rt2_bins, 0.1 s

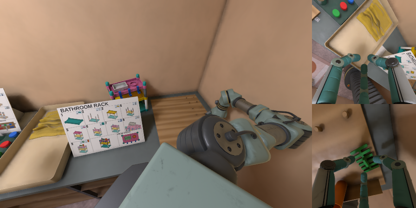R 2 -693 42, 0 0 -100, -99 12 0, 50, tips 0 -33 146, 29 17 146, -29 17 146. L 721 171 312, 28 -37 -89, 44 -77 46, 21, tips 0 19 146, 16 -9 147, -16 -9 147. Base. Head -56 43. Camera 70 -71 673, 41 -60 -69, -83 -56 0

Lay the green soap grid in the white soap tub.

0 128 128 127 128 128 128 177 128 128 128 127 127 129 128 128 128 128 128 128 128 128 128 216 128 128 128 128 128 128 128 128 128 128 128 128 128 128
